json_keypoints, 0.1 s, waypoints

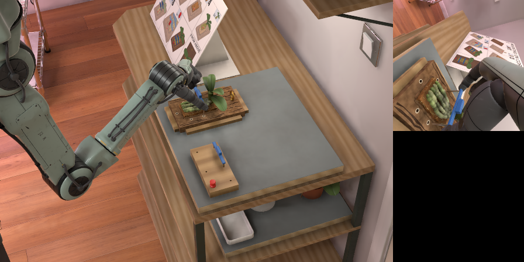R 629 96 100, 54 -20 -82, 34 94 0, 54, tips 19 6 149, 20 104 150, 8 54 76, -13 51 67. Base. Camera -204 -1039 1372, 41 57 -71, 79 -62 -4
{"arm": {"points": [563.5, 119.8, 197.8, 616.0, 61.6, 99.7, 641.2, 130.9, 99.7], "thumb": [19.4, 6.3, 148.7], "index": [19.7, 104.3, 149.7], "middle": [8.1, 54.0, 75.9], "ring": [-13.4, 51.0, 67.1]}, "base": [0.0, 0.0, 0.000]}

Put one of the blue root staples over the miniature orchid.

{"arm": {"points": [561.8, 119.1, 192.2, 618.1, 68.7, 94.5, 637.3, 124.1, 94.5], "thumb": [19.7, 17.7, 148.7], "index": [20.6, 92.4, 149.7], "middle": [8.1, 53.6, 76.1], "ring": [-13.4, 51.0, 67.0]}, "base": [-0.1, 0.0, 0.000]}
